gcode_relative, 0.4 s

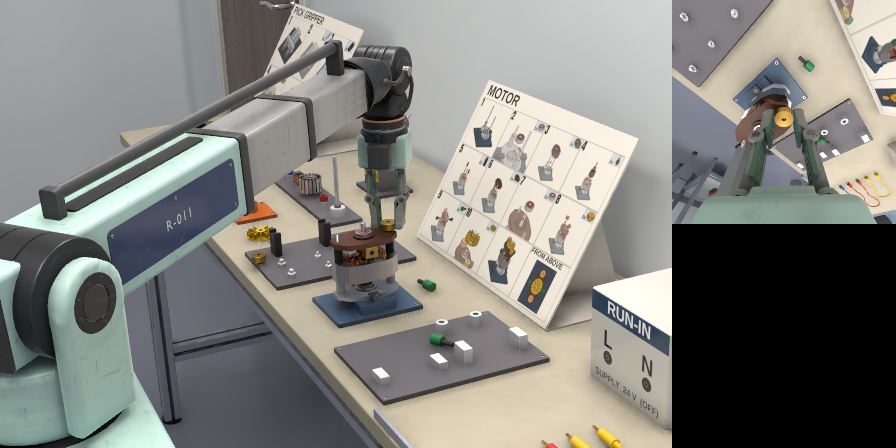R 631 450 130, 0 0 -100, 79 -61 0, 23. Base. Camera -27 -997 729, 34 87 -36, 92 -39 -6

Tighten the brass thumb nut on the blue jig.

G91 G1 X0.0 Y0.0 Z0.0 A0.3 B0.3 C0.0 S33.5
